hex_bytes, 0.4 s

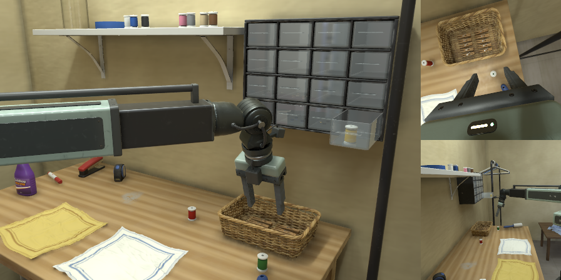R 137 417 863, 18 95 27, 84 0 -55, 70. Camera 1363, 0 27 96, 100 0 0

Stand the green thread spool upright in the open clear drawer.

7517FE9E98008008005DC
